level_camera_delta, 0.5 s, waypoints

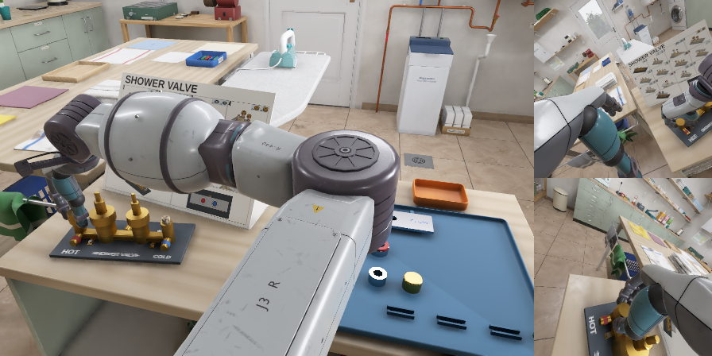R -397 479 665, 1 100 0, -69 0 72, 25, tips 22 33 153, 34 79 154, 9 77 154. L -562 233 646, 0 100 0, -22 0 -98, 119, tips 21 14 152, 30 -130 154, 6 -130 154. Camera 547, 0 51 86, 100 1 0

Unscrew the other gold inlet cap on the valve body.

R500500500500556500506t500497500i500504500m500504500 L500500500
